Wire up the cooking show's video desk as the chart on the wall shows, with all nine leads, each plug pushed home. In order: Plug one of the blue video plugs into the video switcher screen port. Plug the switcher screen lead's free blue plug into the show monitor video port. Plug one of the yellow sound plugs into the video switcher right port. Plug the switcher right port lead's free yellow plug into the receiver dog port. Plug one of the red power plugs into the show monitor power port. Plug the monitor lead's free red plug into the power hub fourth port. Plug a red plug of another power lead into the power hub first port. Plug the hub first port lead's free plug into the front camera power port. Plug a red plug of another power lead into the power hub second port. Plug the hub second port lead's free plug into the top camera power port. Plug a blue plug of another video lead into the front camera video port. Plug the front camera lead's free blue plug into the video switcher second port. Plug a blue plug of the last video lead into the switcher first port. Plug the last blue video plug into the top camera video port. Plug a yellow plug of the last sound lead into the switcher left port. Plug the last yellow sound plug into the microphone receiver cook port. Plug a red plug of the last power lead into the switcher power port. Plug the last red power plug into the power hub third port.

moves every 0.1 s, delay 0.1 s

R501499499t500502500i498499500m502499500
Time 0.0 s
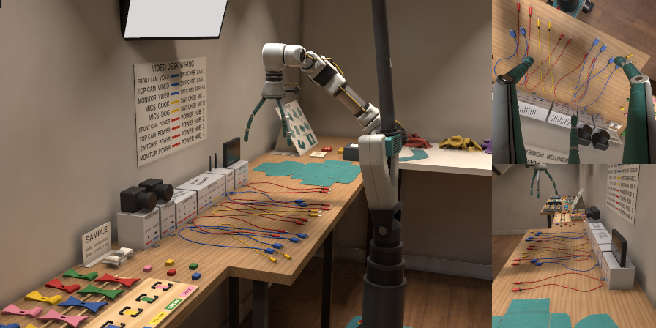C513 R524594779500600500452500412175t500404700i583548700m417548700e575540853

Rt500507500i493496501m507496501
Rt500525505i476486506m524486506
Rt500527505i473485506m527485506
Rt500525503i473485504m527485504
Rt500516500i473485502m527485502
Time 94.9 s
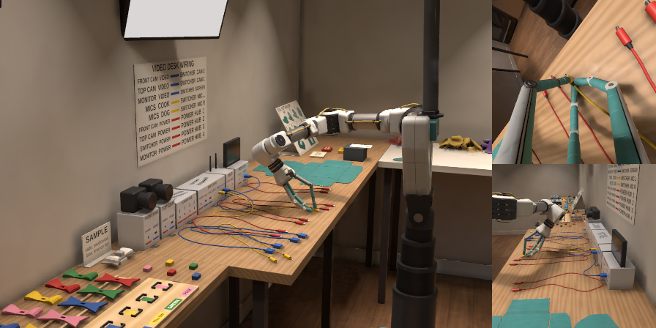C513 R564671823564577493424564509007t500485701i506503699m493504700e590594881

R494465505500481506500e491446489
R488455512500465510500e490430482
R481456519499452512500e492428479
R478464526498445511500e496434479
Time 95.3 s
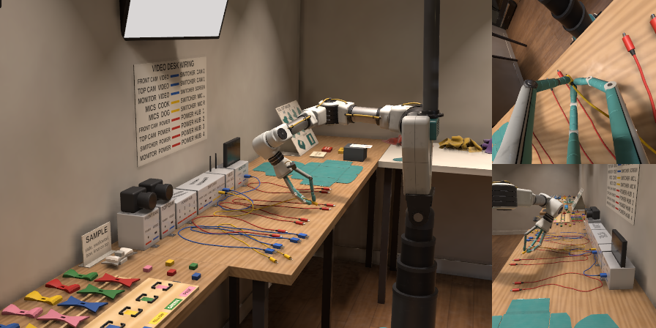C513 R562663826560580503420560495007t500484701i506502699m493503700e588580878

R475474533498441507500e501452486
R472481538499440503500e505469495
R470487541500439500500e507485504
R468491544502439499500e511493513
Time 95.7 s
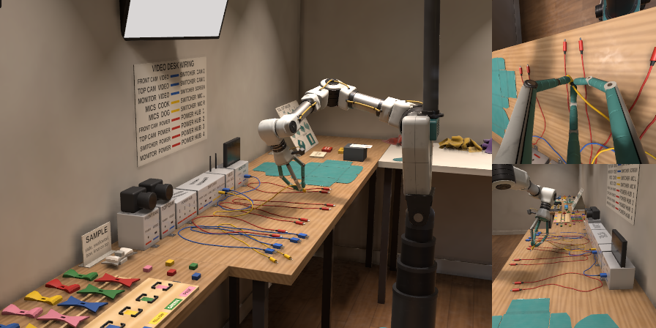C513 R552654838539586533434551445007t500484701i506502699m493503700e588562873

R466494547505439498500e515495519
R466497548508440498500e519496524
R465500549510440499500e524499530
R464503550513441501500e531505539
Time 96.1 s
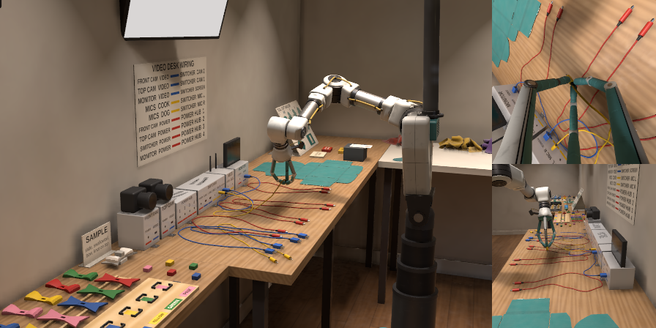C513 R539652854511584553483554418007t500484701i506502699m493503700e592560878

R464505551515441504500
R464509551517442507500e548523554
R463513550519443511500
R462517549519445515500e563543556
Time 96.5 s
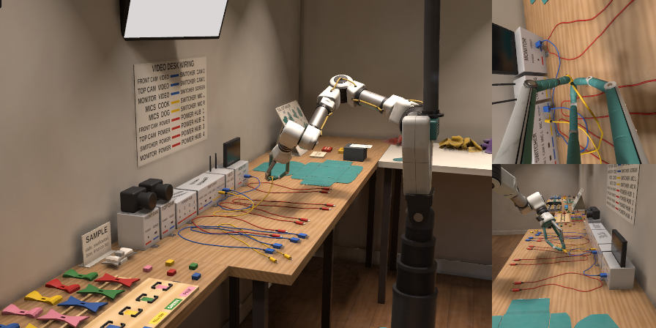C513 R524653872470575559532566432007t500484701i506502699m493503700e603562891

R463523544518450519500e568558553
R466529538516456521500e566573544
R475531529513468518500e553572530
R483529520509480514500e535560516
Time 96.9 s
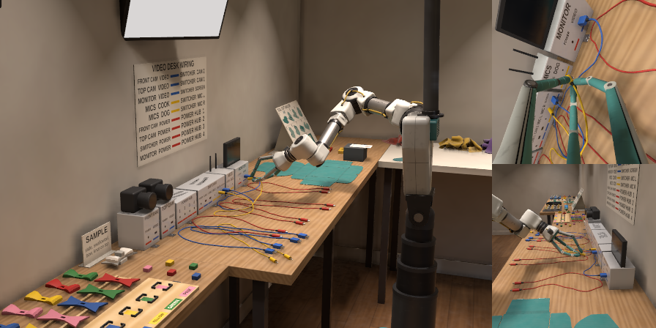C513 R508658886428555543546584470007t500484701i506502699m493503700e622578908

R491520510505490508500e520540507
R495510504e509523502
R498503501501498502500e505509501
hold
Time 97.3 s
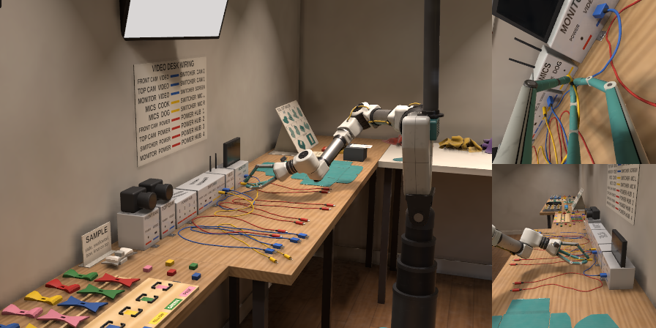C513 R503665890416543533540590485007t500484701i506502699m493503700e631593912

R500499499
R500499499500500501500
hold
hold
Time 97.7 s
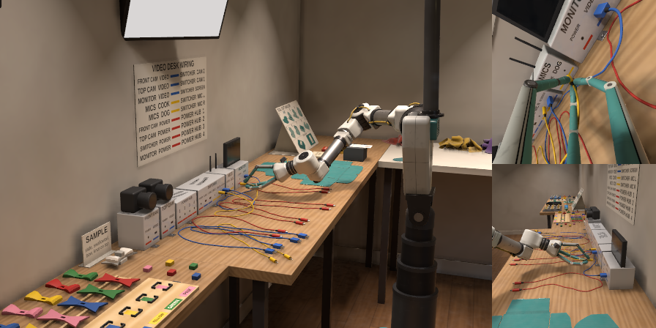C513 R503665890415542532539591485007t500484701i506502699m493503700e631594912

hold
R497498501500500501500
R493499503501500502500e502509500
R491499503501500503500e501513499
